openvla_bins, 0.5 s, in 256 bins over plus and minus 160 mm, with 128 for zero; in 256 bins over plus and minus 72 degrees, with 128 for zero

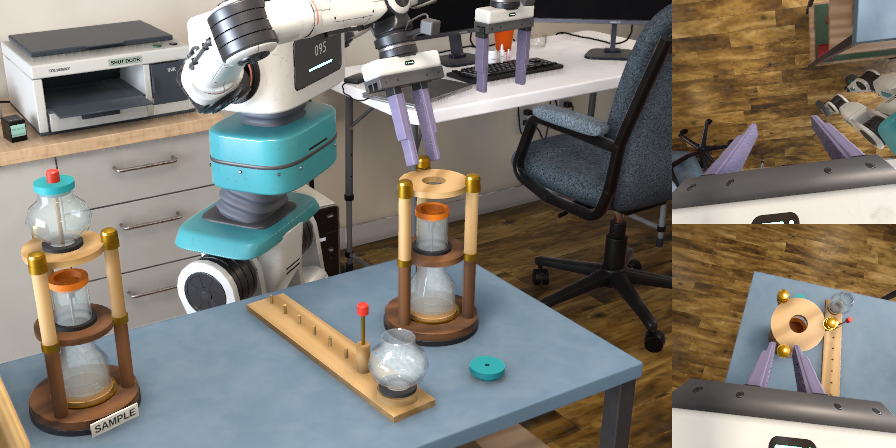R 143 -113 1560, 23 97 5, -84 23 -49, 32. L 363 -311 2074, 2 92 39, -85 22 -48, 100. Base. Camera 779, -2 -92 -39

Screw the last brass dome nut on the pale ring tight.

128 131 128 153 108 140 64 128 128 128 128 128 128 198 128 128 128
